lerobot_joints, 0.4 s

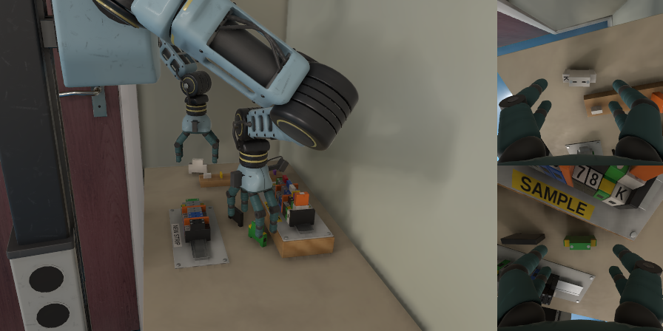R joints 56 28 -104 106 -130 72 -16, 308 -56 64, 0 0 -100, 24 -97 0, 92, tips 19 -54 131, 19 54 131, -19 54 131, -19 -54 131. L joints 70 78 -123 116 -124 47 31, 289 348 63, 0 0 -100, 93 -37 0, 92, tips 18 54 131, 19 -54 131, -19 -53 131, -19 53 131. Torso joints 856. Base. Camera -5 -832 542, 34 86 -39, 94 -35 3
{"right_j1.pos": 55.5, "right_j2.pos": 28.1, "right_j3.pos": -104.1, "right_j4.pos": 106.2, "right_j5.pos": -129.8, "right_j6.pos": 72.4, "right_j7.pos": -15.6, "right_grip.pos": 82, "right_thumb_x.pos": 18.6, "right_thumb_y.pos": -53.9, "right_thumb_z.pos": 131.0, "right_index_x.pos": 18.6, "right_index_y.pos": 54.2, "right_index_z.pos": 131.0, "right_middle_x.pos": -18.6, "right_middle_y.pos": 53.7, "right_middle_z.pos": 131.1, "right_ring_x.pos": -18.6, "right_ring_y.pos": -54.2, "right_ring_z.pos": 131.3, "left_j1.pos": 70.2, "left_j2.pos": 78.4, "left_j3.pos": -123.0, "left_j4.pos": 115.7, "left_j5.pos": -123.6, "left_j6.pos": 46.8, "left_j7.pos": 30.5, "left_grip.pos": 82, "left_thumb_x.pos": 18.2, "left_thumb_y.pos": 53.9, "left_thumb_z.pos": 131.3, "left_index_x.pos": 18.6, "left_index_y.pos": -54.0, "left_index_z.pos": 131.5, "left_middle_x.pos": -18.6, "left_middle_y.pos": -53.4, "left_middle_z.pos": 131.2, "left_ring_x.pos": -18.6, "left_ring_y.pos": 53.4, "left_ring_z.pos": 131.0, "t1.pos": 856.1, "forward.pos": 0.0, "left.pos": 0.0, "turn_left.pos": 0.0}

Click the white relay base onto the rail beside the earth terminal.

{"right_j1.pos": 53.6, "right_j2.pos": 26.6, "right_j3.pos": -105.1, "right_j4.pos": 102.1, "right_j5.pos": -131.3, "right_j6.pos": 69.8, "right_j7.pos": -16.4, "right_grip.pos": 59, "right_thumb_x.pos": 18.6, "right_thumb_y.pos": -39.0, "right_thumb_z.pos": 131.1, "right_index_x.pos": 18.6, "right_index_y.pos": 39.8, "right_index_z.pos": 131.1, "right_middle_x.pos": -18.6, "right_middle_y.pos": 39.3, "right_middle_z.pos": 131.1, "right_ring_x.pos": -18.6, "right_ring_y.pos": -41.1, "right_ring_z.pos": 131.4, "left_j1.pos": 70.2, "left_j2.pos": 78.4, "left_j3.pos": -123.0, "left_j4.pos": 115.7, "left_j5.pos": -123.6, "left_j6.pos": 46.8, "left_j7.pos": 30.5, "left_grip.pos": 82, "left_thumb_x.pos": 18.1, "left_thumb_y.pos": 53.9, "left_thumb_z.pos": 131.4, "left_index_x.pos": 18.6, "left_index_y.pos": -53.9, "left_index_z.pos": 131.5, "left_middle_x.pos": -18.6, "left_middle_y.pos": -53.1, "left_middle_z.pos": 131.1, "left_ring_x.pos": -18.6, "left_ring_y.pos": 53.2, "left_ring_z.pos": 130.8, "t1.pos": 856.0, "forward.pos": 0.1, "left.pos": 0.0, "turn_left.pos": 0.0}
